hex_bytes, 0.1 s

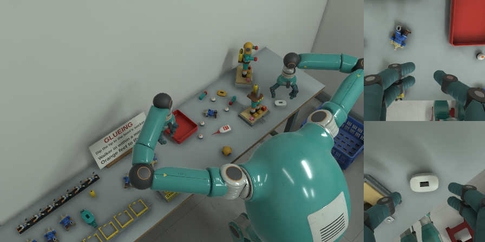R 456 1397 1208, 1 100 0, 100 -1 0, 69, tips 0 -43 146, 12 43 147, -12 43 147. L -105 1307 906, 1 100 0, 79 -1 61, 27, tips 0 22 146, 12 -22 147, -12 -21 147. Base. Camera 1475, -3 80 60, 100 3 0

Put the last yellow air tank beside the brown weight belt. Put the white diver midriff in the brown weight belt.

80080080080080080073B8008008008008008008008008008316B7845800800800C9B800800800800800800800800800800800800
